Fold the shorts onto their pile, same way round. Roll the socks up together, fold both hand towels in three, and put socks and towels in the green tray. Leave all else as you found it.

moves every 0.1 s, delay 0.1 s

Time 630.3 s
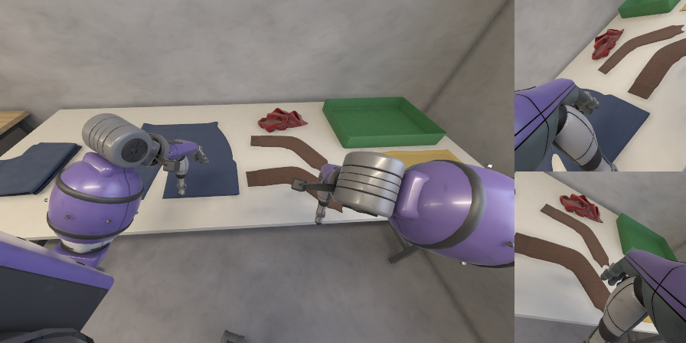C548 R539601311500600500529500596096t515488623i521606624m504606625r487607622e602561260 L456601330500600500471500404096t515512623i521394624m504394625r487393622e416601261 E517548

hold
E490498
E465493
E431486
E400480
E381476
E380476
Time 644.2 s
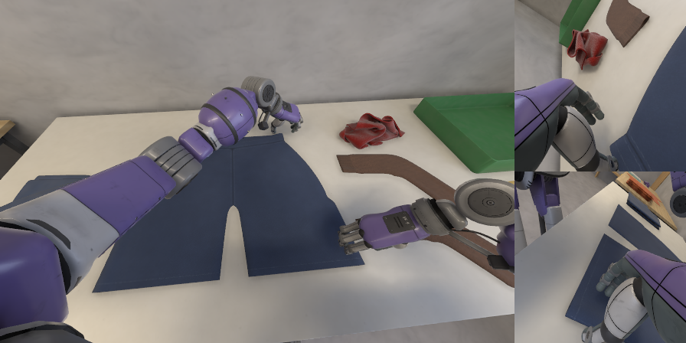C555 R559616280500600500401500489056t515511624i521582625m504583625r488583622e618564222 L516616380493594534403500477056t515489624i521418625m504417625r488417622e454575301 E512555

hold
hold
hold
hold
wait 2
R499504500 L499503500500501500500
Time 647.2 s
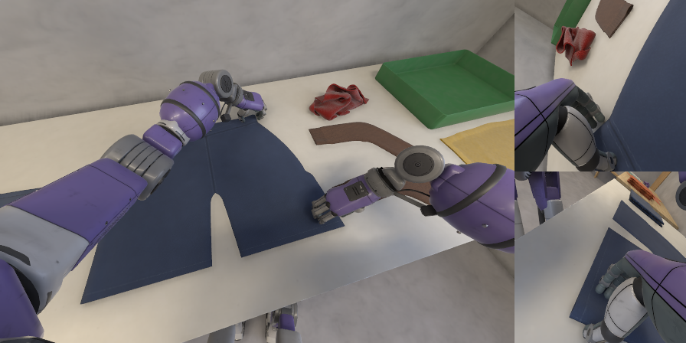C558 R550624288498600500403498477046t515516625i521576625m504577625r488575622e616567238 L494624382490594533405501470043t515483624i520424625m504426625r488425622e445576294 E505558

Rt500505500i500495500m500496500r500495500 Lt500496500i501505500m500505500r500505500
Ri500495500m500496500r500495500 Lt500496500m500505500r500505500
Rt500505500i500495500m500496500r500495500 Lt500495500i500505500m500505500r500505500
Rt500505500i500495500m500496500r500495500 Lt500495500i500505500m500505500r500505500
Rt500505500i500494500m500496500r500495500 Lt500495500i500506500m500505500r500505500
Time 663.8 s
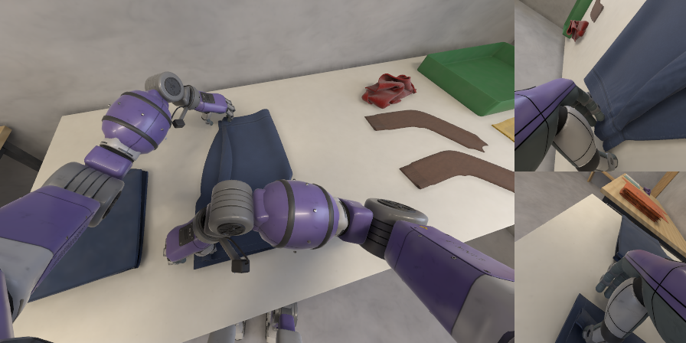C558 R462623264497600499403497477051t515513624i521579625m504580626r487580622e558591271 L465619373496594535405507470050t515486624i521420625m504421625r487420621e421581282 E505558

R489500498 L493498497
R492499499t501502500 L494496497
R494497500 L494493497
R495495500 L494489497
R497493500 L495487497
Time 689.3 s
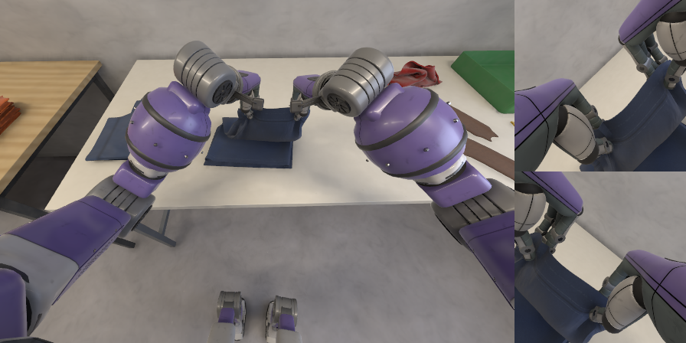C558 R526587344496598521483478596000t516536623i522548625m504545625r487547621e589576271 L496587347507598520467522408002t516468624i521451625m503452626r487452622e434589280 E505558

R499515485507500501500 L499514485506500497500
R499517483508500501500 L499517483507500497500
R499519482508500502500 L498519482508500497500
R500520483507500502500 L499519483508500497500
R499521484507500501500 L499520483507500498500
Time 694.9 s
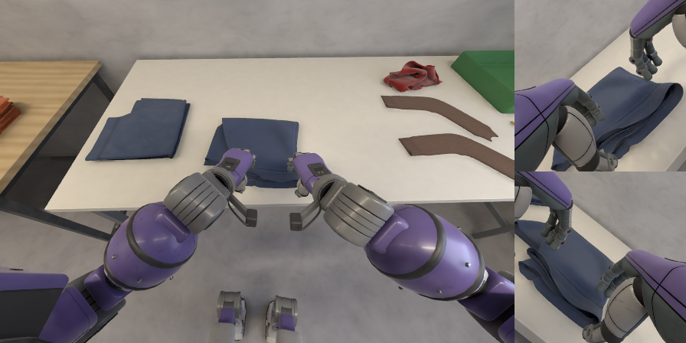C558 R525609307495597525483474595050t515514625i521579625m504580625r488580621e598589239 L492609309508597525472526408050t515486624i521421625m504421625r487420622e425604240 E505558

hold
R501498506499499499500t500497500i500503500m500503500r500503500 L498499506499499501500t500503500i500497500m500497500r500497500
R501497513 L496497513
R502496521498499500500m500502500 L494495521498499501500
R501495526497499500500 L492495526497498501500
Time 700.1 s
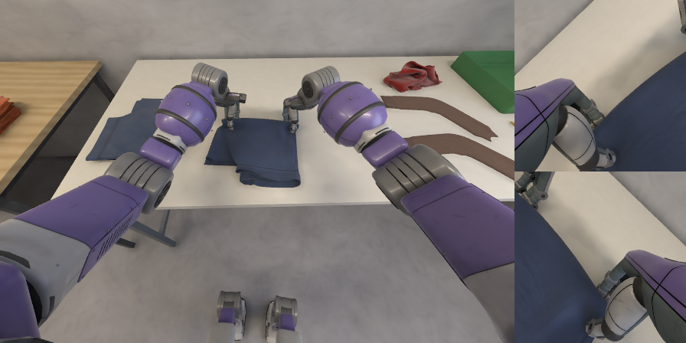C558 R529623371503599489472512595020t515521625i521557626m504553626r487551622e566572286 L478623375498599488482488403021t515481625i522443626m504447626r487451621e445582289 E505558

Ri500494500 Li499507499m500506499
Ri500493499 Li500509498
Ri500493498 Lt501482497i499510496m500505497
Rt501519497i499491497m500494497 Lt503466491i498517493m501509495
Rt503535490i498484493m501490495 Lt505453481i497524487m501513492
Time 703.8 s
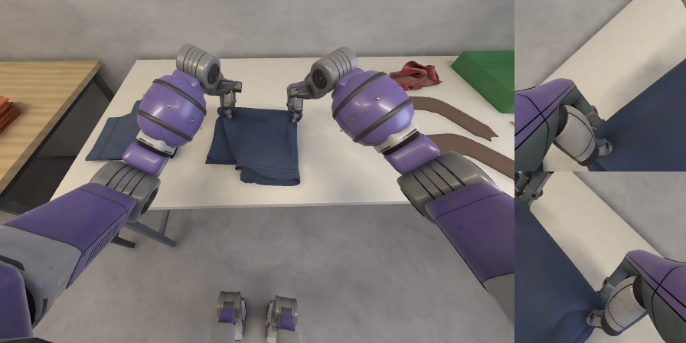C558 R528606366500600499472501596003t517530624i521549625m503548626r487548622e576572282 L478606370500600499481499402003t515469623i522451625m505451626r487452622e438584286 E505558

R500494499 L499495499
R500498500501500500500
R501499500
hold
R501500500
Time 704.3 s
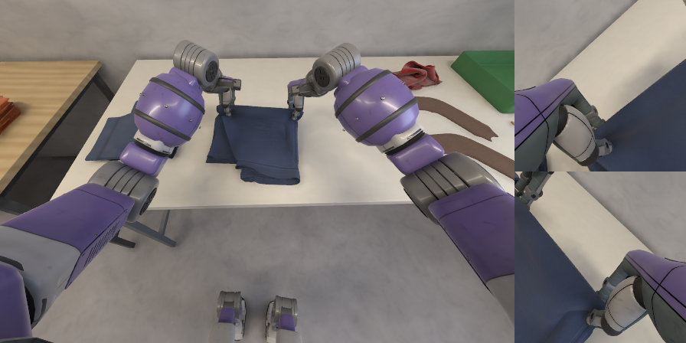C558 R528604366500600500472500596003t517530624i522549625m503548626r487548622e577572282 L477604369500600500481500402003t515469623i522451625m505451626r487452622e437584286 E505558

hold
R500497501 L500497500
R501488501e494495498 L500488501501500500500e504492498
R501478501501500500500e489488496 L500478502e507482497
R500471501e488482495 L500471501501500500500e508475497
R500471500e487480496 L499471500e507474497
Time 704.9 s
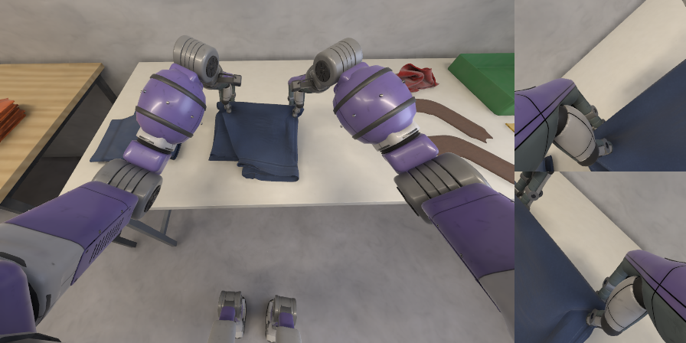C558 R529602368500600501472499596003t517530624i522549625m503548626r487548622e574574283 L478602372500600501481501402003t515469623i522451625m505451626r487452622e440584287 E505558

R500474500e488479495 L499475500e507474496
R500481499e488480493 L500481500e506475494
R501490499e488482491 L500490499e506477491
R500498499499500500500e488487492 L500498499499500500500e506483491
R500505499e492497495 L499505498e504495494
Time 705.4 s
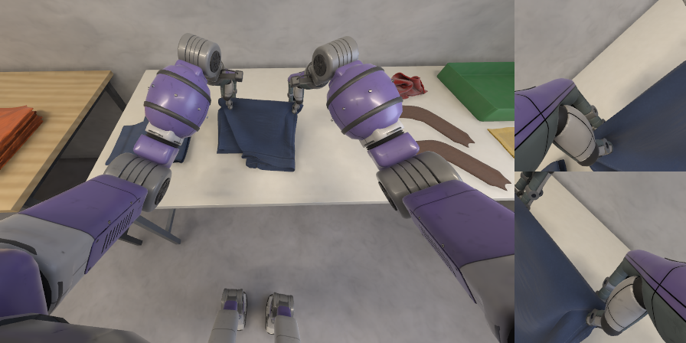C558 R529604374500600501472499596003t517530624i522549625m503548626r487548622e569577286 L478604378500600501481501402003t515469623i522451625m505451626r487452622e443584291 E505558

hold
L500500500
hold
hold
R500492495501500501500 L499492496501500500500
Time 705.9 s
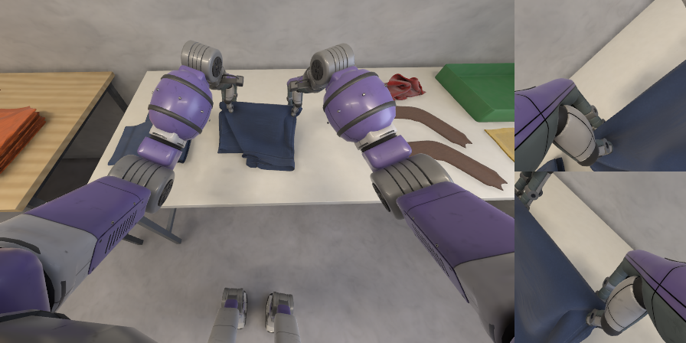C558 R529607374500600500472500596003t517530624i522549625m503548626r487548622e566577285 L478607378500600500481500402003t515469623i522451625m505451626r487452622e444584290 E505558

R500484490502500501500 L499484490502500500500
R500476485503500502500 L498477485503500500500
R499470481504500502500 L496471481504501500500
R497467478504500502500 L495468478505501500500
R496467477504500502500 L494467477505501499500
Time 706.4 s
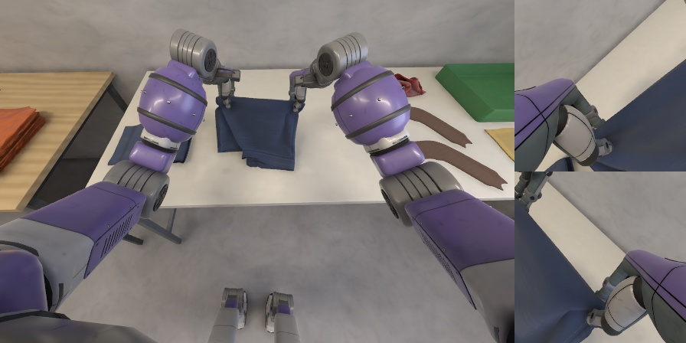C558 R528597367498600505472494596003t517530624i522549625m503548626r487548622e571579282 L477597371500600505480505402003t516469623i522451625m505451626r487452622e441586288 E505558

R494467477504500503500 L492467478505502499500
R493469478504500503500 L491469480504502500500
R492472478503500502500 L490473481504502501500
R492476478503500502500t503543478 L490476483504502500500
R491481479503500502500 L490481486503502500500
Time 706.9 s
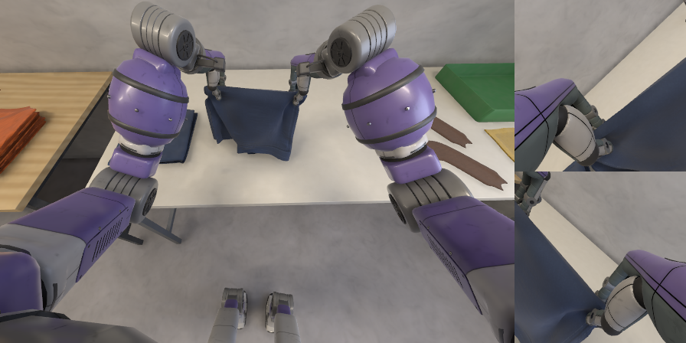C558 R525581356494599513472486595003t518531624i522549625m503548626r487548622e574580280 L474582360501599514477514404003t516469623i522451625m505451626r487452622e436587285 E505558

R490485479502500502500 L489486488503502500500
R489490480502500502500 L488491490502502501500
R488493480501500502500 L487494492502502501500
R486495480501499502500 L486495493502503501500
R484496480501499502500 L484497494502503500500
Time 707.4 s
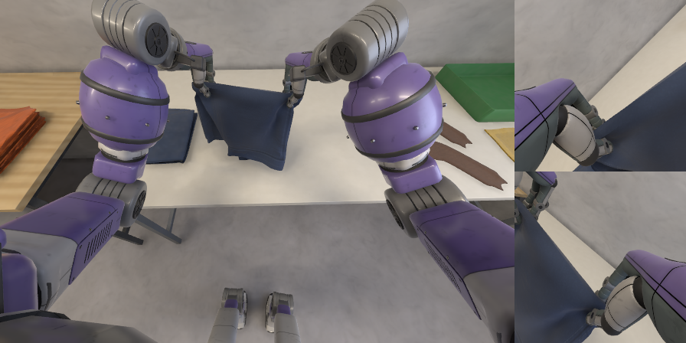C558 R519576345491598517473481594003t518531624i522550625m503548626r487548622e574582278 L468576355501598519474519405003t516469623i522451625m505451626r487452622e431587283 E505558

R482497480501500502500 L482497494502503501500
R480497481501500502500 L480497494502503501500
R478496481501500502500 L479497494502503501500
R476496481501500502500 L478497495502503501500
R474497481501500502500e488500504 L477497495502504501500
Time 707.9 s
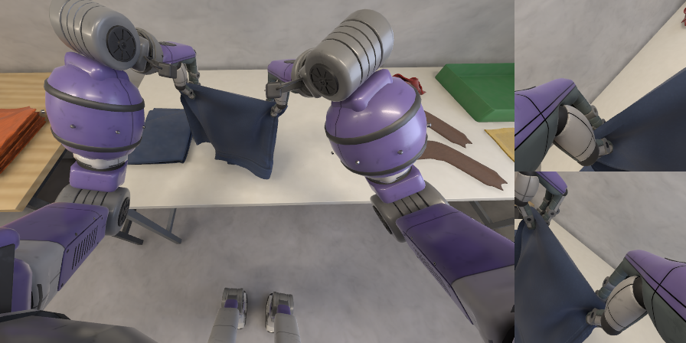C558 R507574334488597519473478594003t518531624i522550626m503548626r487548622e567585278 L458574351501597523467522408003t516469623i522451625m505451626r487452622e422588278 E505558

R472497481501500502500e494493508 L475498495502504501500
R470497482501499502500e497487513 L474498496502504501500
R468497482501499502500e496484515 L473498497502505501500
R467498482e492483517 L471499497502505501500
R465497482500500502500e488481517 L470498497502504501500
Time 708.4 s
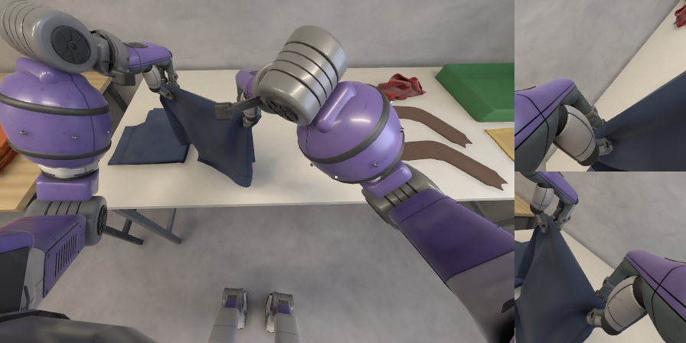C558 R492573326485597521474476593003t518531624i522550626m503548626r487548622e564581283 L447573349502597526460524412003t516469623i522451625m505451626r487452622e415588273 E505558

R463498482500500503500e484480518 L469499497501505501500
R462497482e481478518 L469498498502505501500
R461499483500499502500e477477518 L468500498502505501500
R460498484500499502500e474475516 L467499499502505501500
R460499484500499502500e473474514 L467499499501505501500
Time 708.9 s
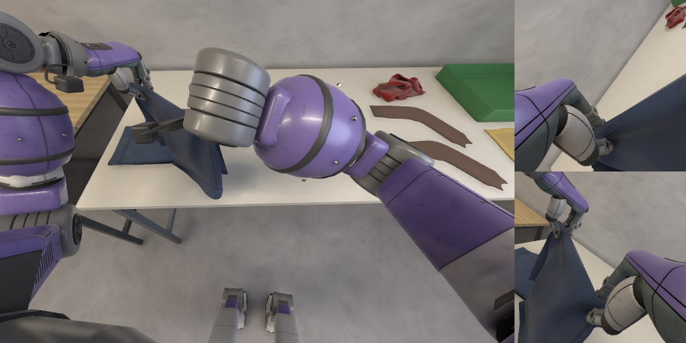C558 R470573317482596522475474593003t518532624i522551626m503548626r487547622e552568294 L430573347503596528451526417003t516469623i522451625m505451626r487452622e406586265 E505558

R462498485500499502500e473473512 L468498500501505501500
R469499488e478476510 L474500500501504501500
R478499491e484480507 L481500501501503501500
R488499494500499501500e492488504 L489500502
R496499496
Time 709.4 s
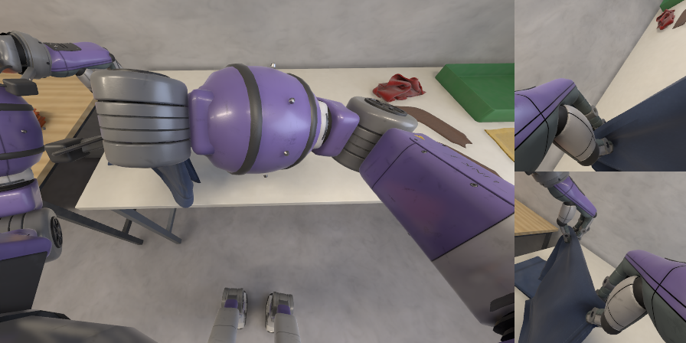C558 R456572312481596522475474593003t518532624i522552626m503548626r487547621e541556298 L419573346504596529445526421003t517469623i522451625m505451626r487452622e402584263 E505558

hold
hold
hold
hold
hold
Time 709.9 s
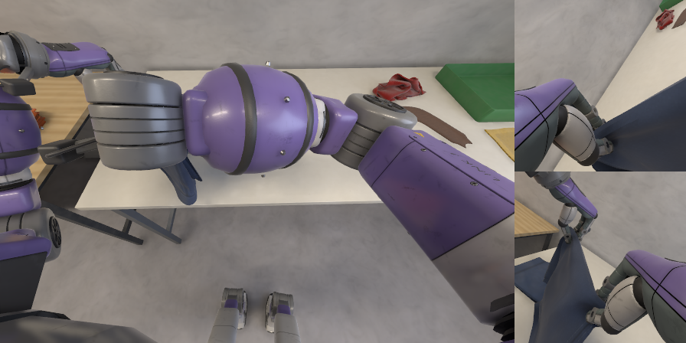C558 R456572312480596522475474593003t518532624i522552626m503548626r487547621e541556298 L419573346504596528445526421003t517469623i522451625m505451626r487452622e402584263 E505558

hold
hold
hold
hold
hold
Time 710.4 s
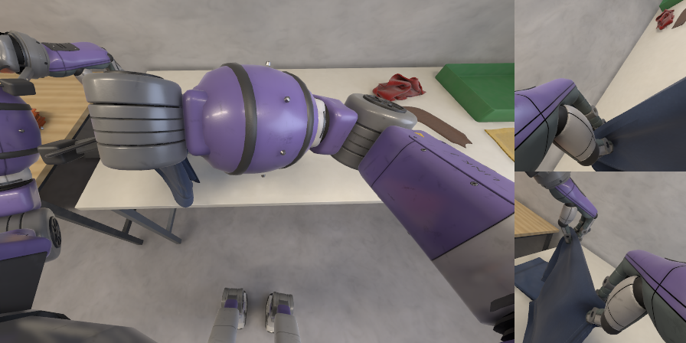C558 R456572312480596521475474593003t518532624i522552626m503548626r487547621e541556298 L419573346504596528445526421003t517469623i522451625m505451626r487452622e402584263 E505558

hold
hold
hold
hold
hold
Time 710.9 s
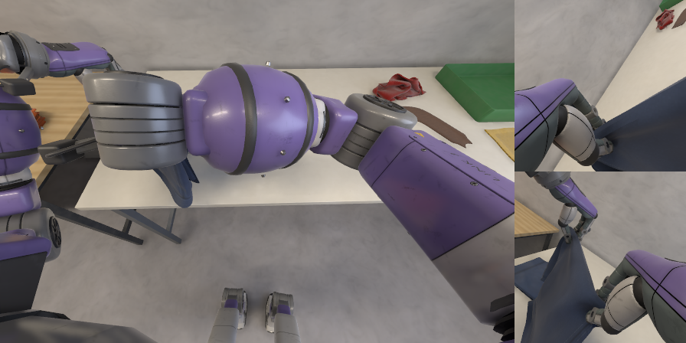C558 R456572312480596521475474593003t518532624i522552626m503548626r487547621e541556298 L419573346504596528445526421003t517469623i522451625m505451626r487452622e402584263 E505558

hold
hold
hold
hold
hold
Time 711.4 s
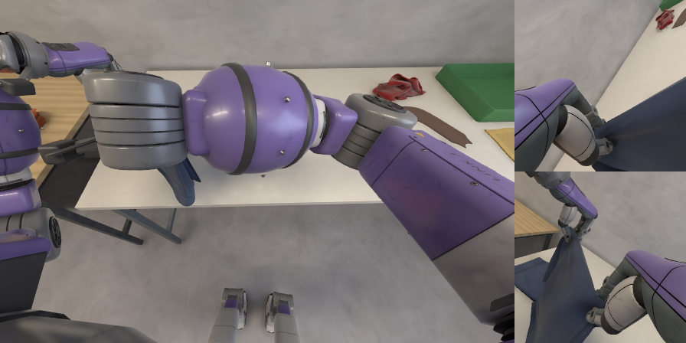C558 R456572312480596521475474593003t518532624i522552626m503548626r487547621e541556298 L419573346504596528445526421003t517469623i522451625m505451626r487452622e402584263 E505558

hold
hold
hold
hold
hold
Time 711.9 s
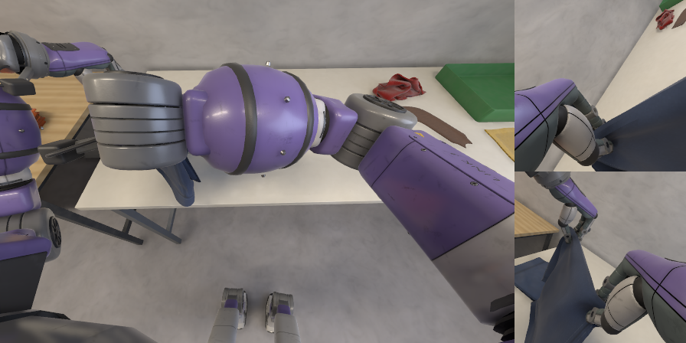C558 R456572312480596521475474593003t518532624i522552626m503548626r487547621e541556298 L419573346504596528445526421003t517469623i522451625m505451626r487452622e402584263 E505558

hold
hold
hold
hold
hold
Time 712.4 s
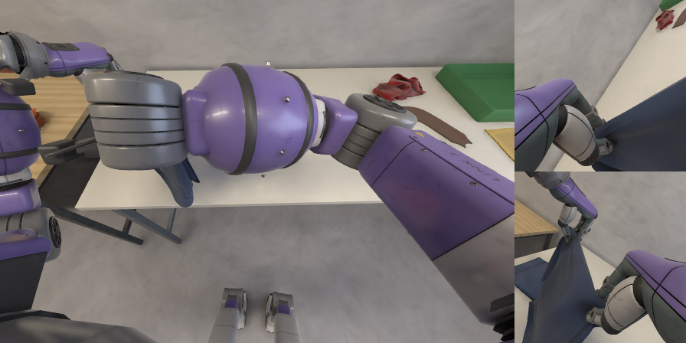C558 R456572312480596521475474593003t518532624i522552626m503548626r487547621e541556298 L419573346504596528445526421003t517469623i522451625m505451626r487452622e402584263 E505558

hold
R499499499e501496501 L499499500
R498499501e502493502 L500499499
Re502494502 L500500500
hold
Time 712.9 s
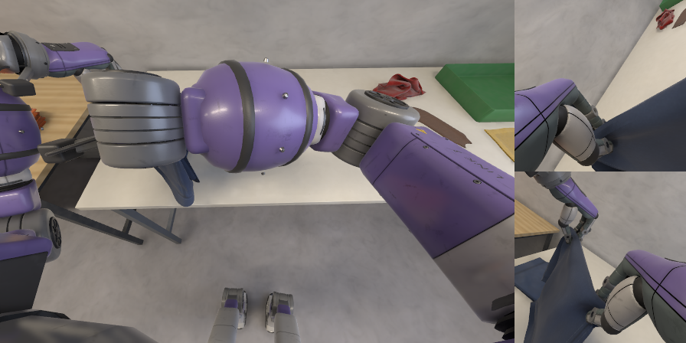C558 R455573312480596521475474593003t518532624i522551626m503548626r487547621e541555298 L419573346503596529445526421003t516469623i522451625m505451626r487452622e402584262 E505558

hold
L500499500
hold
hold
B500502499
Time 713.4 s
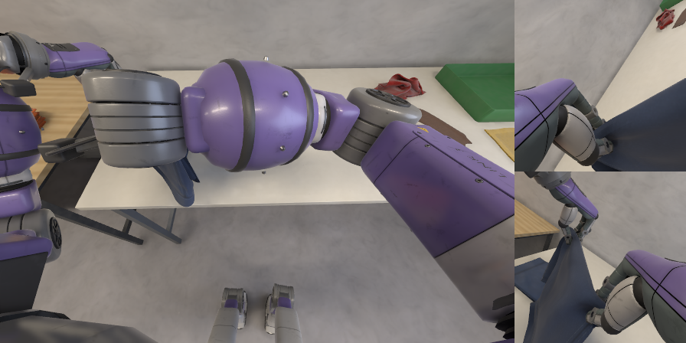C558 R455573312480596521475474593003t518532624i522551626m503548626r487547621e541554299 L419573346503596529445526421003t516469623i522451625m505451626r487452622e402584262 E505558

B499505497
B498507495
B497509494
B497511493
B496514491
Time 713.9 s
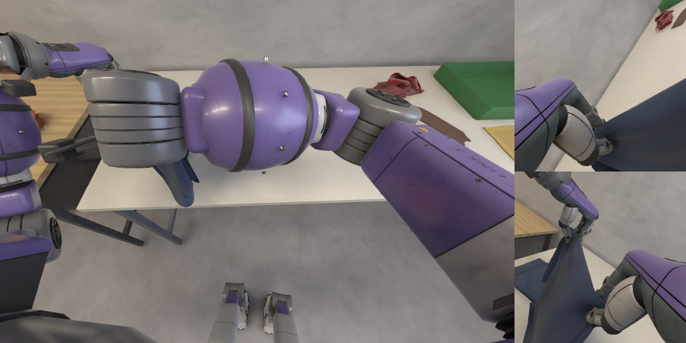C558 R455572312480596521475474593003t518532624i522551626m503548626r487547621e541554299 L419573346503596529445526420003t517469623i522451625m505451626r487452622e402584262 E505558

B496516489
B495518488
B495519488
B494521486
B494523484
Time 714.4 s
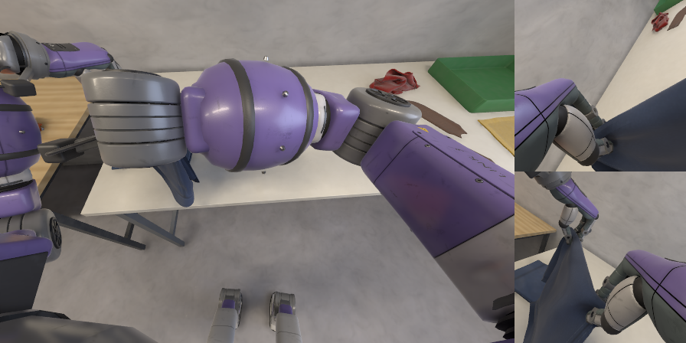C558 R455572312480596521475474593003t518532624i522551626m503548626r487547621e542554299 L419573346503596529445526420003t517469623i522451625m505451626r487452622e403584262 E505558

B493525483
B492527482
B492529481
B492530480
B492532479
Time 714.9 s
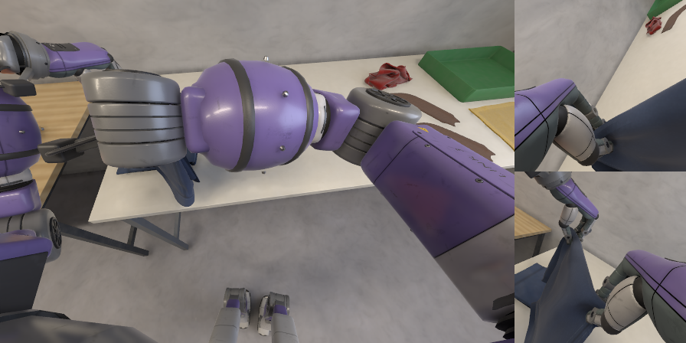C558 R455572312480596521475474593003t518532624i522551626m503548626r487547621e542555299 L419573346503596529445526420003t517469623i522451625m505451626r487452622e403584262 E505558

B491533479
B491534478
B490535477
B490537475
B490539474
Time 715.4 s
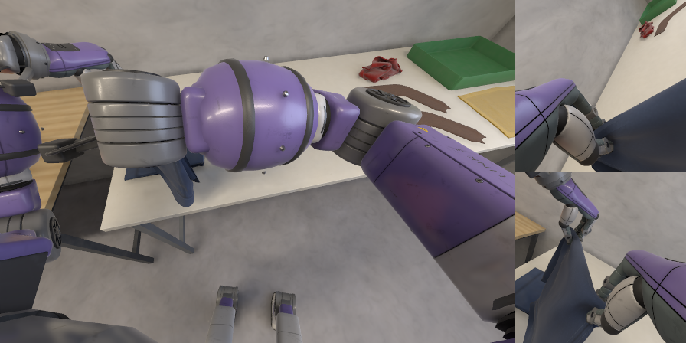C558 R455572312480596521475474593003t518532624i522551626m503548626r487547621e542554299 L419573346503596529445526420003t517469623i522451625m505451626r487452622e403584262 E505558

B490540474
B489539474
B489540474
B489541473
B489541473
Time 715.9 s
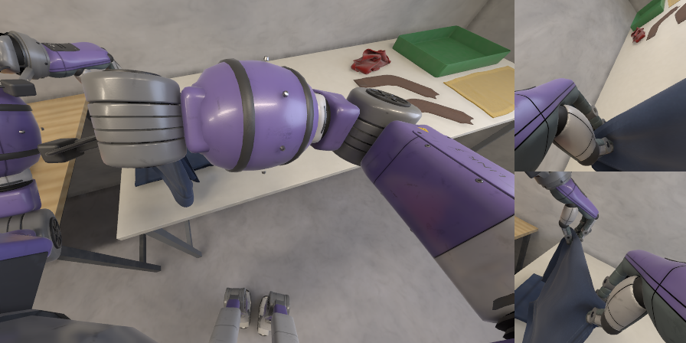C558 R455572312480596521475474593003t518532624i522551626m503548626r487547622e542555300 L419573346503596529445526420003t517469623i522451625m505451626r487452622e403584262 E505558

B489542472
B489542472
B489542472
B489541473
B490541473
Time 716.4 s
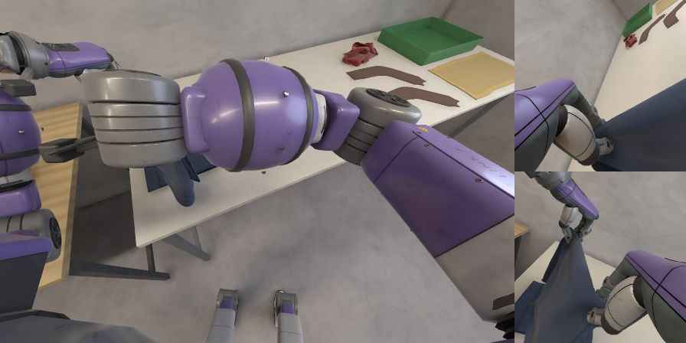C558 R455572312480596521475474593003t518532624i522551626m503548626r487547622e543554300 L419573346503596529445526420003t517469623i522450625m505451626r487452622e404584262 E505558

B490541473
B489541473
B489540474
B489540474
B490539474
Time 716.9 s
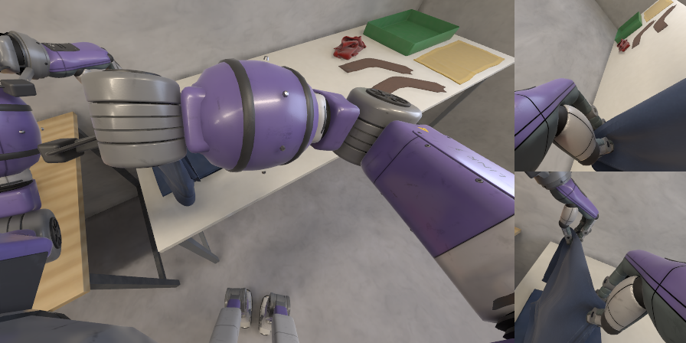C558 R455572312480596521474474593003t518532624i522551626m503548626r487547622e543555300 L419573346503596529445526420003t518469623i522450625m505451626r487452622e404584262 E505558

B490537475
B490536476
B491535477
B491535477
B491533478
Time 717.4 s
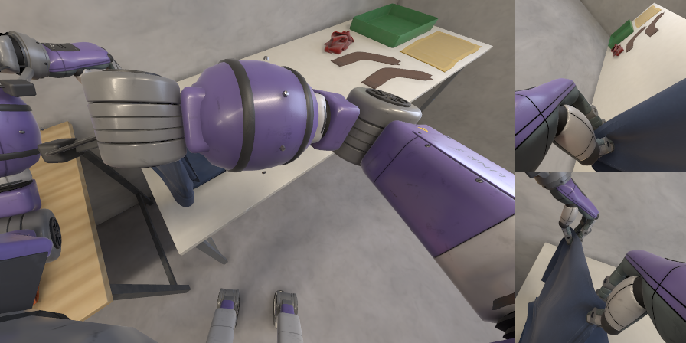C558 R455572312480596521474474593003t518532624i522551626m503548626r487548622e541554299 L419573346503596529445526420002t518469623i522450625m505451626r487452622e402584263 E505558

B491532479
B492530480
B493528482
B493526483
B493525484
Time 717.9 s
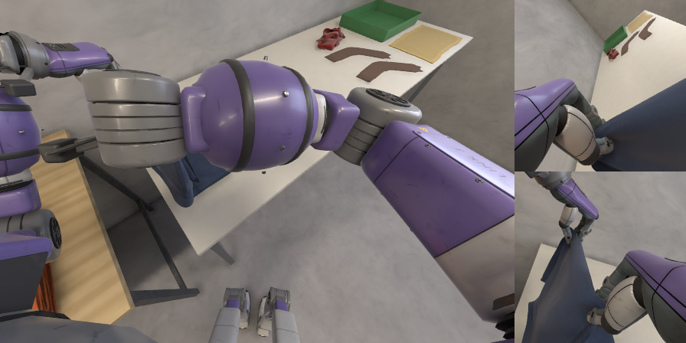C558 R455573312480596521475474593003t518532624i522551626m503548626r487548622e541554298 L419573346504596529445526420002t518468623i522450625m505451626r487453622e402584262 E505558

B493523484
B494521486
B495519487
B495517489
B496515490
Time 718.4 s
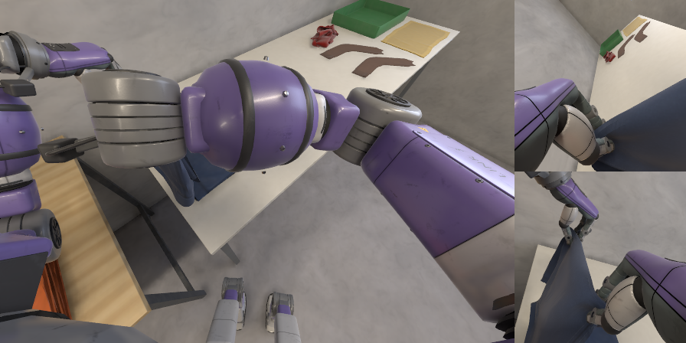C558 R455572312480596521475474593003t518532624i522551626m503548626r487548622e542554299 L419573346504596529445526421002t518468623i522450625m505451626r487453622e403584262 E505558

B496513492
B497511493
B498509494
B499506496
B499504497
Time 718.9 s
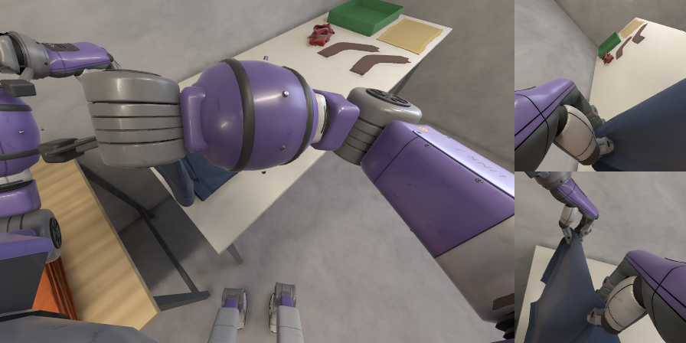C558 R455573312480596521474474593003t518532624i522551626m503548626r487548622e542554299 L419573346504596529445526421002t518468623i522450625m505451626r487453622e402584262 E505558

hold
hold
hold
hold
R500500500 L500500500
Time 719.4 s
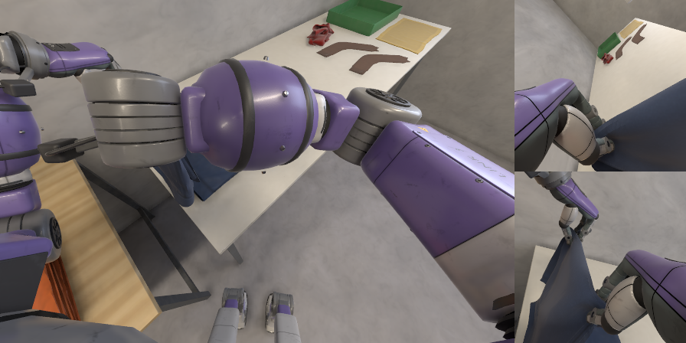C558 R455572312480596521475474593003t517532624i522551626m503548626r487548622e541554299 L419573346504596529445526421002t518468623i522450625m505451626r487453622e402584262 E505558

hold
hold
hold
hold
hold
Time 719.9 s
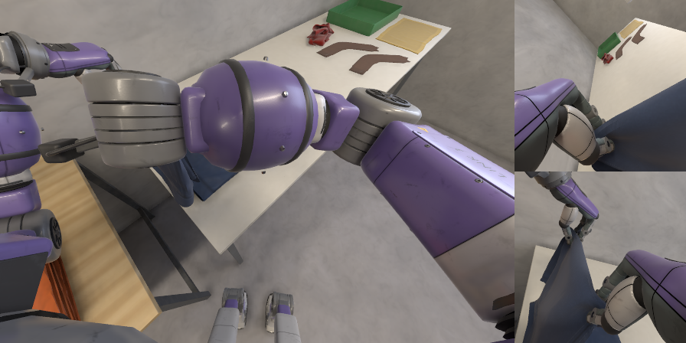C558 R455573312480596521474474593003t517532624i522551626m503548626r487548622e541555299 L419573346503596529445526420002t518468623i522450625m505451626r487453622e402584262 E505558

hold
hold
hold
hold
hold
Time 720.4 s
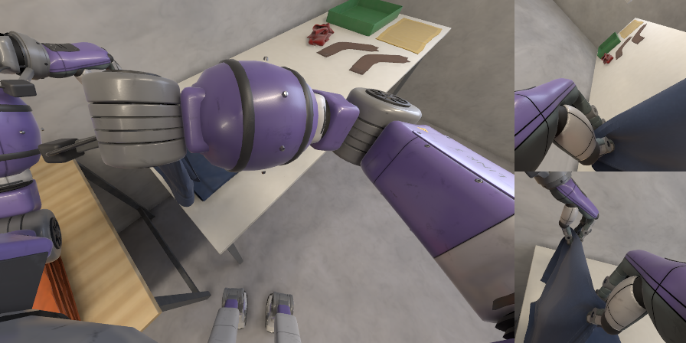C558 R455573312480596521474474593003t517532624i522551626m503548626r487548622e541555299 L419573346504596529445526421002t518468623i522450625m505451626r487453622e402584262 E505558

hold
hold
hold
R503502503499501500500e504497501 L503502504
R506505507499502500500e508495502 L506505508499501501500
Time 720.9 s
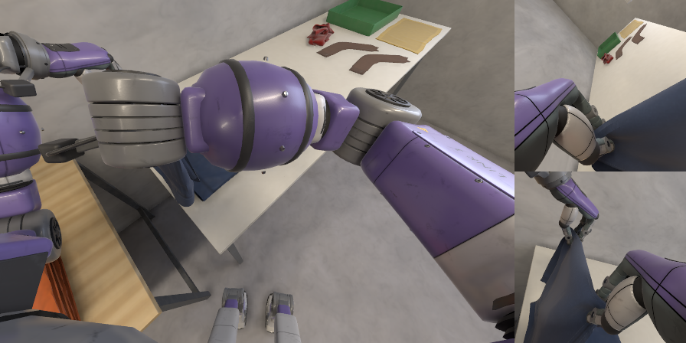C558 R455573312480596521475474593003t517532624i522551626m503548626r487548622e541555299 L419573346503596529445526420002t518468623i522450625m505451626r487453622e402584262 E505558

R510509512498503500500e513493503 L510509513
R512511515498503500500e514497502 L512511516499501502500
R514513518498504500500e515502500 L515514518498501502500
R515514517498504500500 L516514519498501502500
R516516517497505500500 L515515518499501501500
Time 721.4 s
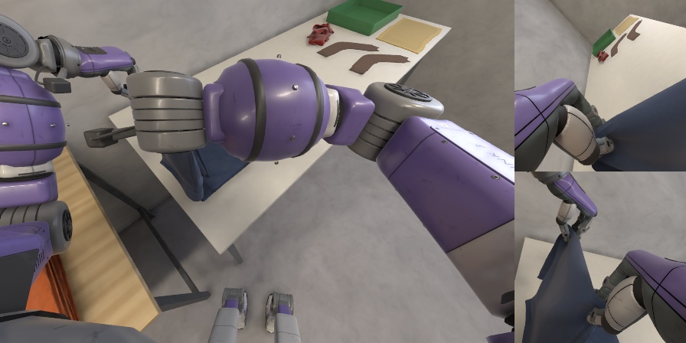C558 R461578320482596519480477595003t517532624i522551626m503548626r487548622e547553299 L425579354502597526443522421002t518468623i522450625m505452626r487453622e405584267 E505558

R516517516497505500500 L515516517499502501500
R515516515498505499500 L516517517498502501500
R515517515498505499500 L516518517498502501500
R515518515498505499500 L515518516498502501500
R516519516498505499500 L515519516
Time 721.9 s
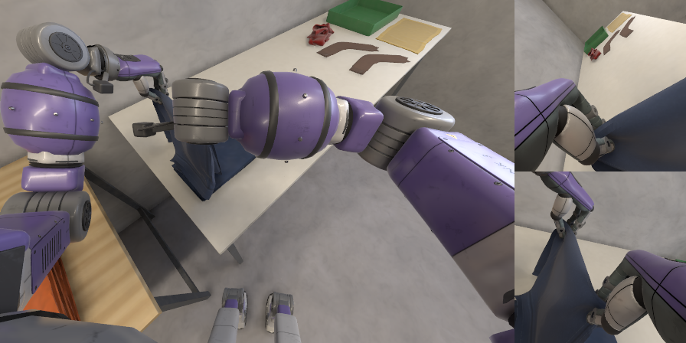C558 R470589329485598516490482598003t517532624i522551626m503548626r487548622e555558297 L434589364500598521440517422002t518468623i522450625m505452626r487453622e412584274 E505558

R515519514498505498500e508504497 L515519515498501500500
R515520514498506498500e507504498 L514520515498502500500
R513519513499505498500e505504498 L513518514498502500500
R512518512499505498500 L511519512498501499500
R509513509499504499500 L509513510498501499500
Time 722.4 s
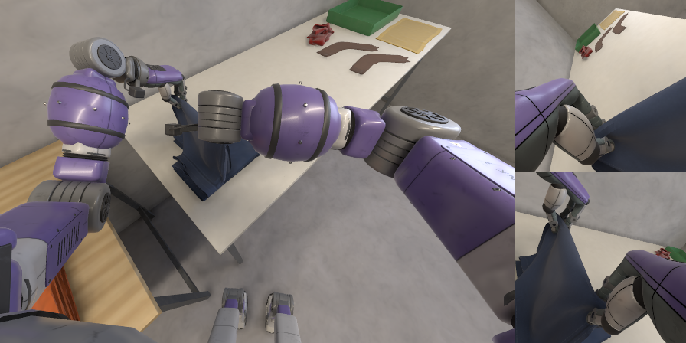C558 R477599336490598514498485599003t517532624i522551626m503549626r487548622e558561296 L442599371501598518438515423002t519468623i522450625m505452626r487453622e418584279 E505558

R507511506499503499500 L507511507
R504505503 L504505503
R501501501
hold
hold
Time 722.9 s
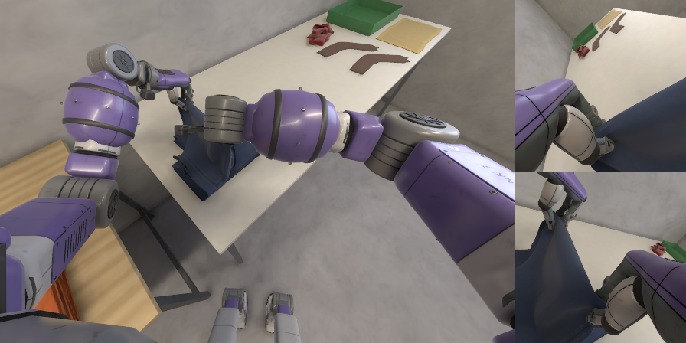C558 R479602338492599514500486599003t517532624i522551626m503549626r487548622e559562296 L444602373502599516437514423002t519468623i522450625m505452626r487453622e420584280 E505558

hold
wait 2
R499500499
hold
R500500499
hold
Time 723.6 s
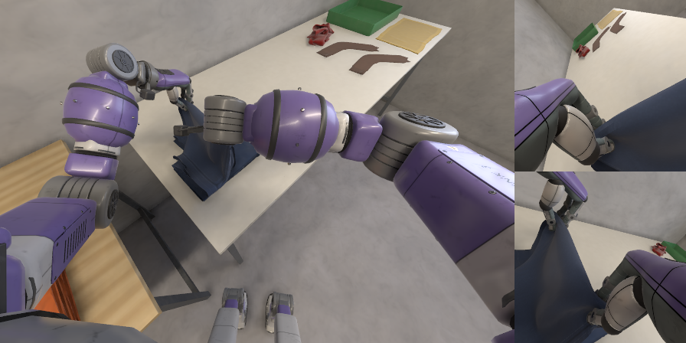C558 R479602338492599514500486599003t517532624i522551626m503549626r487548622e558562296 L443602373502599516437514423002t519468623i522450625m505452626r487453622e420584280 E505558

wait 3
R503502502500501500500 L502503503499501500500
R505505505499502500500 L504506506
R508509508498503499500 L508509508498501500500
R509511510498504499500 L509511509498501501500
R510513511497505499500 L510513511497502501500
